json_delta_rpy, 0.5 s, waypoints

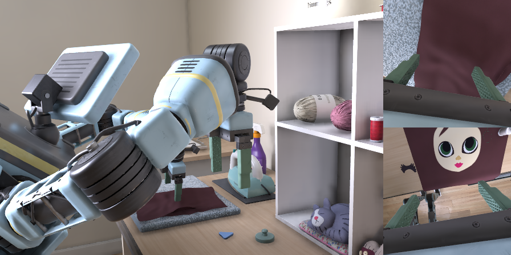R 487 -377 298, 0 0 -100, 0 -100 0, 110. L 556 225 78, 1 29 -96, 0 -96 -29, 98. Camera 161 -1067 523, 34 92 -17, 94 -35 -4

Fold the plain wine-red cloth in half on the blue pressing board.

{"right": {"position": {"x": 0.2, "y": 0.6, "z": 0.3}, "rotation": {"roll": 0.0, "pitch": -0.1, "yaw": 0.0}}, "left": {"position": {"x": 1.1, "y": 6.0, "z": -27.8}, "rotation": {"roll": -0.1, "pitch": 0.1, "yaw": 0.1}, "grip": 0.92}}
